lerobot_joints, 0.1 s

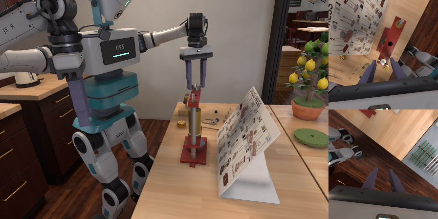R joints 119 72 -95 102 104 -110 -18, 400 -395 349, 1 0 -100, 77 -64 0, 42. L joints 104 31 -90 95 103 -96 28, 461 120 293, 0 0 -100, -60 -80 0, 52. Torso joints 364. Base. Camera 850 -665 571, -54 74 -41, 82 56 -6
{"right_j1.pos": 118.7, "right_j2.pos": 72.0, "right_j3.pos": -94.9, "right_j4.pos": 102.4, "right_j5.pos": 103.8, "right_j6.pos": -109.5, "right_j7.pos": -17.7, "right_grip.pos": 33, "left_j1.pos": 104.1, "left_j2.pos": 30.6, "left_j3.pos": -89.9, "left_j4.pos": 95.2, "left_j5.pos": 102.7, "left_j6.pos": -96.2, "left_j7.pos": 28.5, "left_grip.pos": 41, "t1.pos": 363.6, "forward.pos": 0.0, "left.pos": 0.0, "turn_left.pos": 0.0}

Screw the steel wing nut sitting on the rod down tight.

{"right_j1.pos": 118.7, "right_j2.pos": 72.0, "right_j3.pos": -94.9, "right_j4.pos": 102.4, "right_j5.pos": 103.8, "right_j6.pos": -109.5, "right_j7.pos": -17.7, "right_grip.pos": 33, "left_j1.pos": 103.6, "left_j2.pos": 30.8, "left_j3.pos": -90.2, "left_j4.pos": 95.4, "left_j5.pos": 102.1, "left_j6.pos": -95.7, "left_j7.pos": 28.4, "left_grip.pos": 41, "t1.pos": 363.6, "forward.pos": -0.1, "left.pos": 0.0, "turn_left.pos": 0.0}
